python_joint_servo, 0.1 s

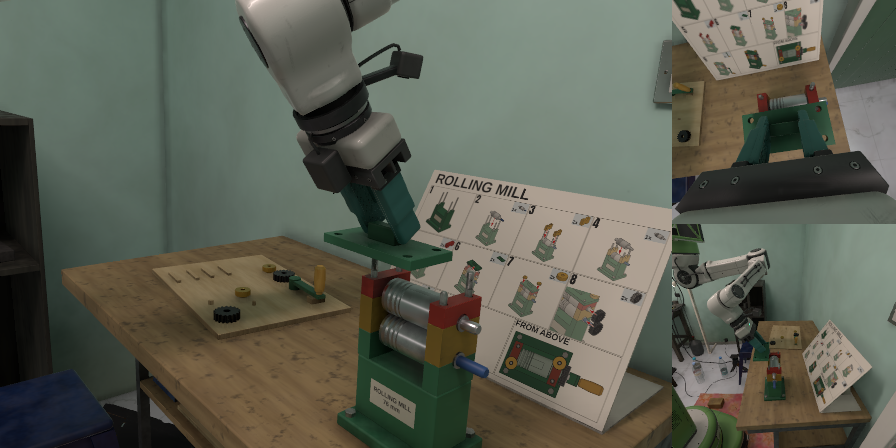R joints 71 103 103 111 -64 -86 65, 152 -464 267, 19 -54 -82, -94 -33 0, 40. Torso joints 500. Base. Camera -355 -210 393, 91 -35 -23, -35 -93 4
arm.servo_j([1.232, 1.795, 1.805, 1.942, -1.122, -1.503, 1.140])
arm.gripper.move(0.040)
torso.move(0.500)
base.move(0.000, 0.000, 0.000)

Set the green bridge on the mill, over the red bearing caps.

arm.servo_j([1.262, 1.785, 1.814, 1.922, -1.120, -1.511, 1.123])
arm.gripper.move(0.030)
